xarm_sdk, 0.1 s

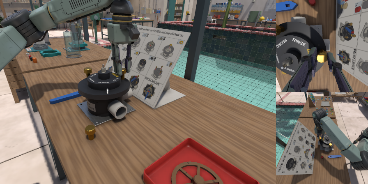R 705 8 142, 0 0 -100, 100 -7 0, 25. Camera 395 -466 331, 56 69 -45, 79 -62 3
arm.set_servo_cartesian([704.8, 7.9, 142.0, -180.0, -0.2, 85.9])
arm.set_gripper_position(177)

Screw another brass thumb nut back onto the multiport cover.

arm.set_servo_cartesian([704.9, 8.0, 142.0, -179.5, -0.1, 59.9])
arm.set_gripper_position(116)
